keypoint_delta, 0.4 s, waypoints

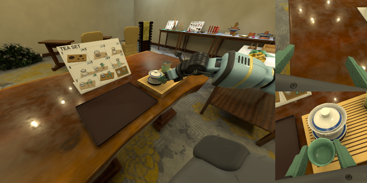R 152 291 508, -44 66 61, 82 1 58, 50. L -510 228 54, -32 60 73, 93 4 37, 105. Base. Head -33 38. Camera 1165, 0 61 79, 100 0 0

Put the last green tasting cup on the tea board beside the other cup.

R578510570555501546536500499 L500500500 B500500500
